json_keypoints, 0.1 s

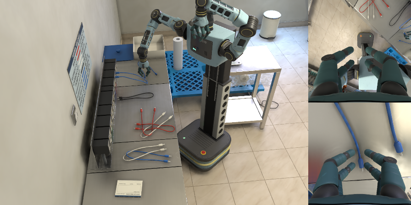R 279 -464 900, 0 0 -100, -73 69 0, 20, tips 19 -18 131, 19 18 131, -19 18 131, -19 -19 131. L 316 154 1500, 0 0 -100, 0 -100 0, 26, tips 19 21 131, 19 -21 131, -19 -21 131, -19 21 131. Base. Camera 1447 1124 2325, -46 -59 -67, -75 65 -6
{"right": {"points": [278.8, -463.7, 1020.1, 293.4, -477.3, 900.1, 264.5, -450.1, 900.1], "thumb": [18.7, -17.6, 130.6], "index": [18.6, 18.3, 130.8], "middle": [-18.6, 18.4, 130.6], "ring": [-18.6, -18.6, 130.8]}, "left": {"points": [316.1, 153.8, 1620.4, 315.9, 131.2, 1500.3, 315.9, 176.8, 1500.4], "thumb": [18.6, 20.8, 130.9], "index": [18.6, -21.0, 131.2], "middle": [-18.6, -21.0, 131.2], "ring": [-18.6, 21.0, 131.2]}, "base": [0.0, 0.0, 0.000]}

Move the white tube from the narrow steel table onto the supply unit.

{"right": {"points": [280.4, -455.3, 1079.3, 291.0, -467.9, 959.3, 270.0, -442.6, 959.3], "thumb": [18.7, -12.8, 130.5], "index": [18.6, 14.3, 130.8], "middle": [-18.6, 14.7, 130.6], "ring": [-18.6, -14.6, 130.8]}, "left": {"points": [315.5, 154.0, 1620.4, 315.5, 131.4, 1500.4, 315.5, 177.0, 1500.5], "thumb": [18.6, 20.8, 131.6], "index": [18.6, -21.4, 131.3], "middle": [-18.6, -21.4, 131.3], "ring": [-18.6, 21.4, 131.3]}, "base": [0.1, 0.1, 0.000]}
